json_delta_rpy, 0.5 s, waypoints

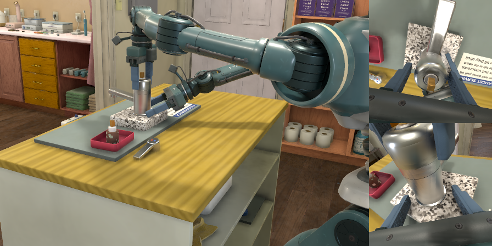R 600 266 57, 40 81 -43, 89 -45 0, 81. L 608 284 145, 0 -1 -100, 45 -89 1, 71. Base. Camera -461 952 442, 74 -59 -32, -61 -79 3

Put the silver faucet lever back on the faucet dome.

{"right": {"position": {"x": -2.0, "y": 0.1, "z": -12.7}, "rotation": {"roll": -1.5, "pitch": 0.5, "yaw": 0.4}}, "left": {"position": {"x": -2.8, "y": 2.6, "z": 50.3}, "rotation": {"roll": -0.2, "pitch": 0.5, "yaw": 1.5}}, "base": {"forward": -0.1, "left": 0.1, "turn_left": 0.0}}
